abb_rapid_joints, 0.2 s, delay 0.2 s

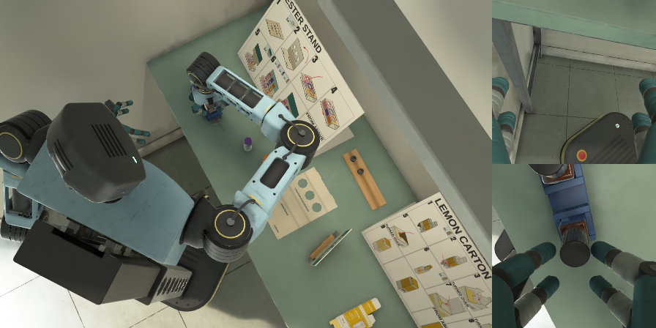R joints 71 16 -91 93 -107 86 -52, 412 1 899, -3 -2 -100, 64 -77 0, 30, tips 18 -24 131, 19 23 131, -19 23 131, -19 -23 131. L joints -46 -1 19 123 -117 60 -155, 290 211 801, 54 -54 -64, -55 -81 21, 112, tips 19 66 131, 19 -66 131, -19 -66 131, -19 66 131. Torso joints 753. Base. Camera 5 -304 2177, 22 10 -97, 43 -90 0
T_ROB_R: MoveAbsJ [71.4,16.3,-90.7,93.1,-107.0,86.4,-52.0], vmax, fine, tool0;
T_ROB_R: g_MoveTo 30.2;
T_ROB_R: Set_thumb [18.3,-23.5,131.0];
T_ROB_R: Set_index [18.6,22.9,131.4];
T_ROB_R: Set_middle [-18.6,22.9,130.9];
T_ROB_R: Set_ring [-18.6,-22.5,131.2];
T_ROB_L: MoveAbsJ [-46.2,-1.1,18.6,122.8,-116.6,60.5,-154.5], vmax, fine, tool0;
T_ROB_L: g_MoveTo 111.7;
T_ROB_L: Set_thumb [18.6,66.1,131.0];
T_ROB_L: Set_index [18.6,-66.1,131.0];
T_ROB_L: Set_middle [-18.6,-66.1,131.0];
T_ROB_L: Set_ring [-18.6,66.1,131.0];
Set_torso [753.1];
Set_base [0.0,0.0,0.0];

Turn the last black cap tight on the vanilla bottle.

T_ROB_R: MoveAbsJ [71.4,16.3,-90.7,93.0,-106.9,86.4,-52.2], vmax, fine, tool0;
T_ROB_R: g_MoveTo 8.1;
T_ROB_R: Set_thumb [18.3,-11.5,131.0];
T_ROB_R: Set_index [18.6,10.9,131.4];
T_ROB_R: Set_middle [-18.6,11.0,130.9];
T_ROB_R: Set_ring [-18.6,-11.0,131.2];
Set_base [0.0,0.1,0.0];
